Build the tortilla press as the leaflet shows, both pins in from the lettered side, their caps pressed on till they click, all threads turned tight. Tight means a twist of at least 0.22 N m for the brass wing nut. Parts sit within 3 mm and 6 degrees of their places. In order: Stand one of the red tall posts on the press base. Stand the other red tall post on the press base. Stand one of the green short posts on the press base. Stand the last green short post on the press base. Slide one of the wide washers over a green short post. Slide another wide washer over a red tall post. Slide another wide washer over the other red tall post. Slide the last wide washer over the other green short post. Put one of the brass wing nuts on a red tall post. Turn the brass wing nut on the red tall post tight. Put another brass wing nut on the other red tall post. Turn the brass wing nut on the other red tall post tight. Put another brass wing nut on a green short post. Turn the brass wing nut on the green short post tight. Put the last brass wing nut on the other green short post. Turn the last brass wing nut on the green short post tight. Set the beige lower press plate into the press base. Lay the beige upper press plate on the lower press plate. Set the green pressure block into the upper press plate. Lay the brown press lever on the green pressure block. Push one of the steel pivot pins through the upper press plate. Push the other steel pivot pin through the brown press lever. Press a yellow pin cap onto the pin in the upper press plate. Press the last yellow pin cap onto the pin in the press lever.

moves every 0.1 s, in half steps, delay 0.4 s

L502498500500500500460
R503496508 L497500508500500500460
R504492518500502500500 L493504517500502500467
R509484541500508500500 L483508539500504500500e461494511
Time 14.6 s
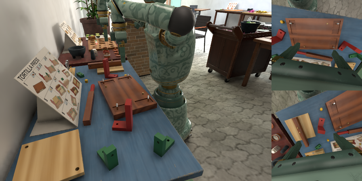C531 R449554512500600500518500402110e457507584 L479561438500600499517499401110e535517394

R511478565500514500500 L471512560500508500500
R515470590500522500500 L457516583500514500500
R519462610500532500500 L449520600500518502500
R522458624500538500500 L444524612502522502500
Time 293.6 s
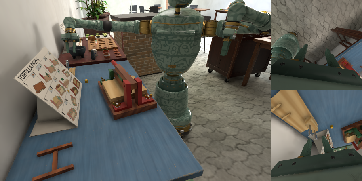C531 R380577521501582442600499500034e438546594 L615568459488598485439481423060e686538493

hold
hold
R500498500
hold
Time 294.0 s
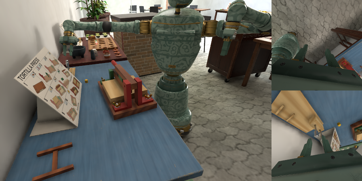C531 R376581519495581441600500492034e438547591 L615568459488598485439481423060e686538493

hold
hold
hold
hold
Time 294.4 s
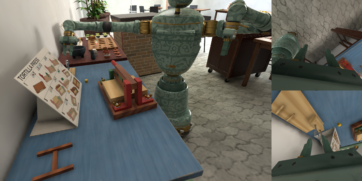C531 R376581519495581442600500492034e438547592 L615568459488598485439481423060e686538493

R502498500
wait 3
R501514490
R500528480
R498534476500498500500
R498532476
R498530478
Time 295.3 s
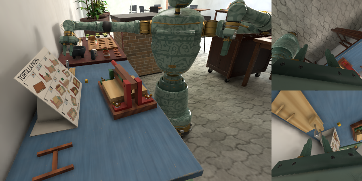C531 R376581519495581442600500492034e438547592 L615568459488598485439481423060e686538493

R498526482
R499514490
hold
hold
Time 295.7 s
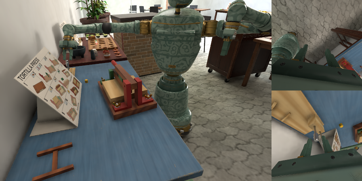C531 R376589513496581442600500493034e437549587 L615568459488598485439481423060e686538493

hold
R500500500500500500466
hold
hold
hold
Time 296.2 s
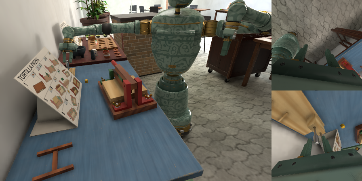C531 R375591511496581441600500493034e437550585 L615568459488598485439481423060e686538493

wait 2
R502488502
R502472502
R500444500
R506424499
R530416497504492498500
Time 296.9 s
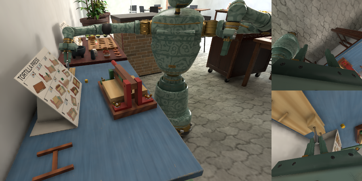C531 R375591511496581442600500493017e437550584 L615568459488598485439481423060e686538493

R561424493510484497500
R597462490521470494500e501478512
R623500488529456494500
R633522489537446495500
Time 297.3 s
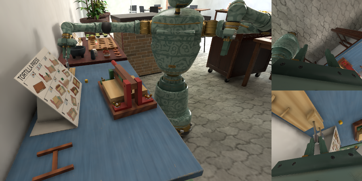C531 R376581511496581442600500493017e437547584 L615568459488598485439481423060e686538493

R635526489542440498500
R631524491544434504500
R625520493545432508500
R617518494545432514500
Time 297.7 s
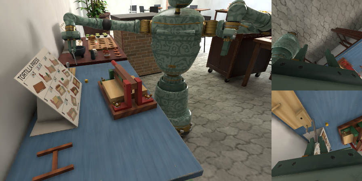C531 R394573510508588453599498512017e438542586 L616568459488598485439481423060e686538493

R611518493542432520500
R607518493540432523500e515462439
R601514492538434527500
R599512490533434533500
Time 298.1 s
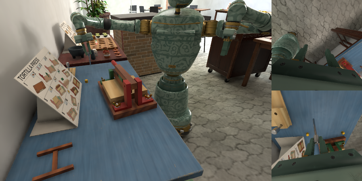C531 R420578508518598489585491553017e438540579 L615568459488598485439481423060e686538493

R598512486527434536500
R598510482523434540500
R600510480519434542500
R606508477512434543500
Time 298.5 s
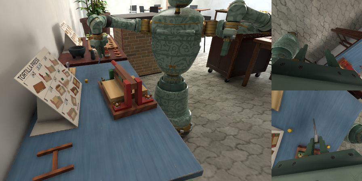C531 R442582507497598522554483583017e441533567 L615568459489598485439481423060e686538493

R613508471506434543500
R617508470501438540500e607458401
R619510470497442538500e627460404
R619516470495450534500e634474413
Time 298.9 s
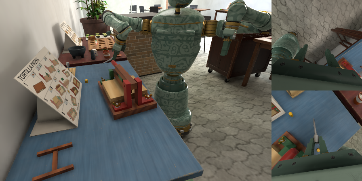C531 R462584503456586527516478596017e450525550 L615568459489598485439481423060e686538493

R611526471494458526500
R570546480495472516500
R523558486496486506500
R489544489
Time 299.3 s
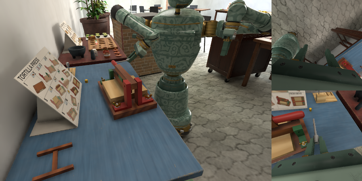C531 R486587497425566501479475594017e472517529 L615569459489598485439481423060e686538492

R479518490
R484500495500500500500
R494498499
hold
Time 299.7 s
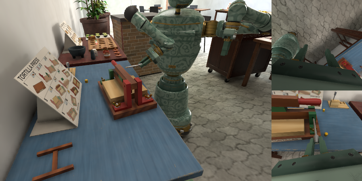C531 R501595492419555482462474589017e490521516 L616568459488598485439481423060e686538492

hold
hold
hold
hold
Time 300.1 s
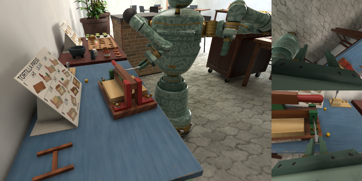C531 R498598491419555481462474589017e488522517 L616568459488598485439481423060e686538493

R498500500
R496500500
R494500499
R490500499
R488498497
R488498497
R490498495
R490498495
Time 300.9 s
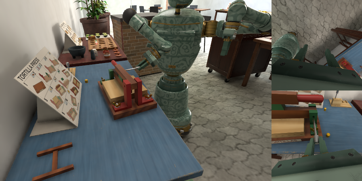C531 R497598491419555482462474589017e488523517 L616568459488598485439481423060e686538492

R490498497
R490498497
R488498497
R488498497
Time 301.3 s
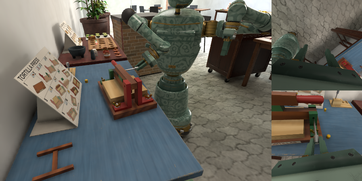C531 R495598490419555482462474589017e486522518 L616568459488598485439481423060e686538492

R490500497
R490498495
R490498497
R488498497
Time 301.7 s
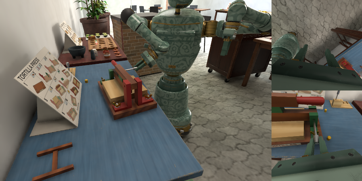C531 R493598489419555482462474589017e485522518 L616568459488598485439481423060e686538492

R488500497
R488498497
R490498497
R490498495
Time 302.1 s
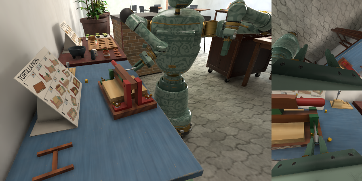C531 R491598488419555482462474589017e483522519 L616568459488598485439481423060e686538492

R490498495
R490498497
R488498497
R488498497
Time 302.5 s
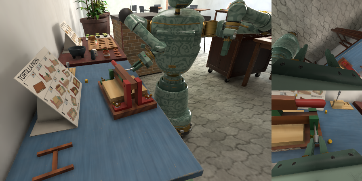C531 R488598487419556482462474589017e482522520 L616568459488598485439481423060e686538492

R490498497
R490500497
R490500495
R490498497
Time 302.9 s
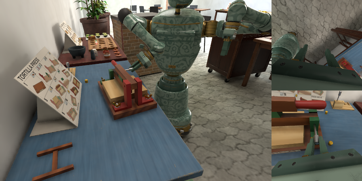C531 R486598486419556482462474589017e480522521 L616568459488598485439481423060e686538492

R490498497
R488498497
R488500497
R488498497
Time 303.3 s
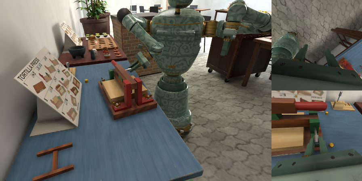C531 R484598485419555482462474589017e479522521 L616568459488598485439481423060e686538492

R490498497
R490498497
R490498497
R488498497
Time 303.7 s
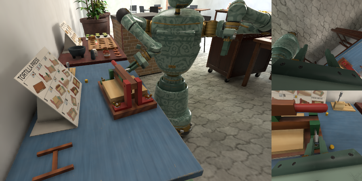C531 R482598484419556481462474589017e477522522 L616568459488598485439481423060e686538492

R488498495
R490500497
R490500497
R490498497
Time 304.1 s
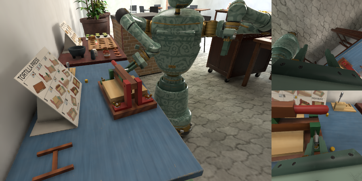C531 R479598483419556481462474589017e476522523 L616568459488598485439481423060e686538492

R488498497
R488498497
R488498497
R490498497
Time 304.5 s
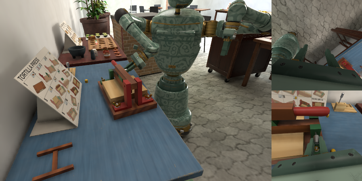C531 R477598482419555481462474589017e475523524 L616568459488598485439481423060e686538492

R492498497
hold
hold
hold
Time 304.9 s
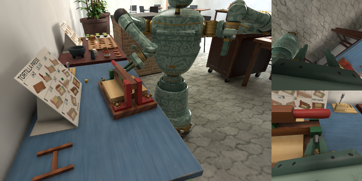C531 R475598481419556481462474589017e473523525 L616568459488598485439481423060e686538492

R500500500500500500500
hold
hold
hold
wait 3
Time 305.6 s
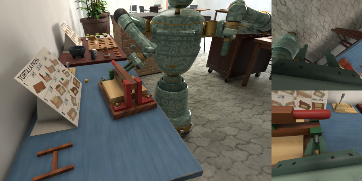C531 R474598481419556482462474589017e473523525 L616568459488598485439481423060e686538492

hold
R500498500500500500515
hold
hold
hold
R500500502
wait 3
R508492503
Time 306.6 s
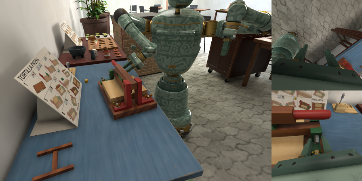C531 R474598481419556482462474589032e473523525 L616568459488598485439481423060e686538492

R518482504
R534460507
R541438510
R525406508500504498500
R495388512503512492503
R454396524506534480500
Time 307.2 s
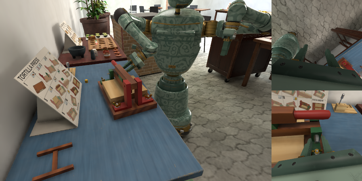C531 R476596481419556482462474589032e474522525 L615568459488598485439481423060e686538492

R423420538509552469500
R406456542505564460500
R404484544502568458500
R410500541497570460500
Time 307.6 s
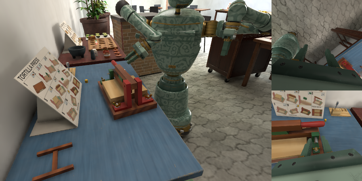C531 R480579483420558485464474590035e476510530 L616568459488598485439481423060e686538492

R417504537491570459500
R423504532485570461500
R425504530481570464500
R428504526477570466500
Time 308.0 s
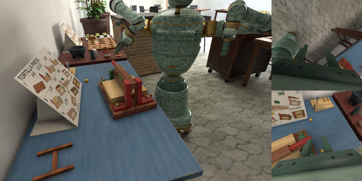C531 R463568491439577518498476597035e464508543 L616568459488598485439481423060e686538493

R428502522472570470500
R428502518468570473500
R424500516464570477500
R420500515461568483500
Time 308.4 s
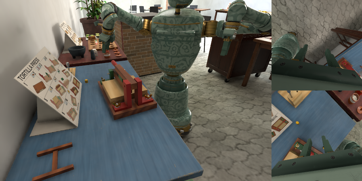C531 R446569497478592531540479589035e453515552 L615568459488598485439481423060e686538493

R416498515459568488500
R412498515458570492500
R406496516458570498500
R394496517457570504500
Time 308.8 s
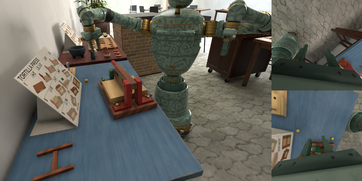C531 R431569501511599512576484563035e445525563 L615568459488598485439481423060e686538493

R386498520457568508500
R377504526461566515500
R379516528466560517500
R416540517477540514500
